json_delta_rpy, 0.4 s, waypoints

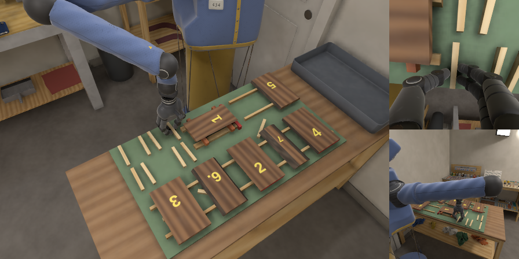R 559 -312 34, 0 0 -100, 45 -89 0, 15, tips 0 -21 176, 15 17 178, -15 16 178. Base. Camera 1326 -326 1032, -59 9 -80, 14 99 1

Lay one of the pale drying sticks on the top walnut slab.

{"arm": {"position": {"x": 0.1, "y": -0.8, "z": 2.8}, "rotation": {"roll": -0.2, "pitch": -0.1, "yaw": 0.0}, "grip": 0.01, "thumb": {"thumb_x": 0.0, "thumb_y": 10.0, "thumb_z": -3.5}, "index": {"index_x": 0.0, "index_y": -7.9, "index_z": -2.6}, "middle": {"middle_x": 0.0, "middle_y": -7.9, "middle_z": -2.6}}}
